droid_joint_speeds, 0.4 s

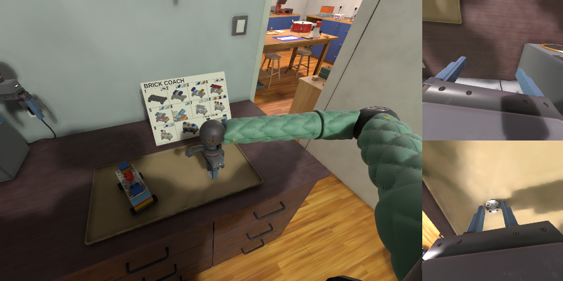R joints 75 45 -92 125 -106 86 -24, 593 -115 24, 0 0 -100, 97 25 0, 37. L joints 80 66 -67 96 -93 104 -151, 775 520 262, 0 0 -100, 0 100 0, 110. Torso joints 639. Camera 145 -15 605, 73 -16 -66, -21 -98 0

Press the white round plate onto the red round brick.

[0.00, 0.00, 0.00, -0.01, 0.00, 0.00, 0.00, 0.76, 0.00, 0.00, 0.00, 0.00, 0.00, 0.00, 0.00, 0.00, 0.000]
